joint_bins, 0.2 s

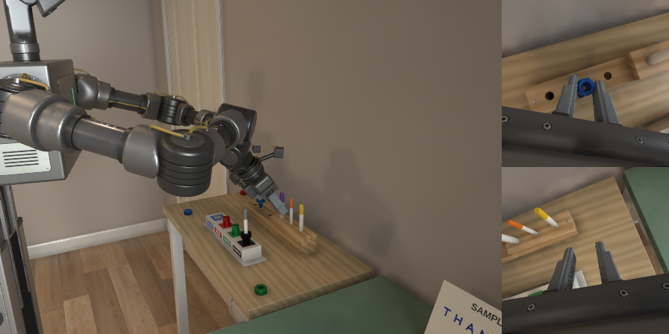R joints 73 34 -72 99 -77 -42 -41, 644 -219 172, 57 4 -82, 6 -100 0, 29. L joints 72 20 -86 81 -52 -36 -64, 676 92 95, 55 -18 -82, -31 -95 0, 22. Torso joints 784. Base. Camera 326 -1184 582, 23 93 -28, 97 -25 -2

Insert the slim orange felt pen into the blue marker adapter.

138 114 113 111 145 136 114 68 128 132 131 158 108 114 154 40 128 128 128 128
